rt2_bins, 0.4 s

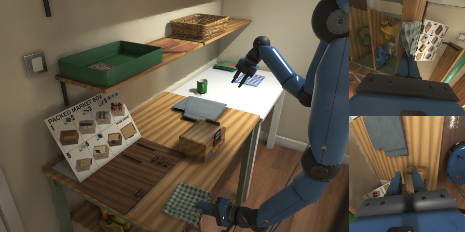R 463 -363 296, 40 0 -91, -91 0 -40, 30. L 371 214 5, 97 -1 -26, 26 0 97, 6. Base. Camera 72 910 815, 45 -75 -48, -86 -51 0

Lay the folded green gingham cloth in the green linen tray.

0 128 128 128 128 128 128 174 128 128 130 128 128 128 238 128 128 128
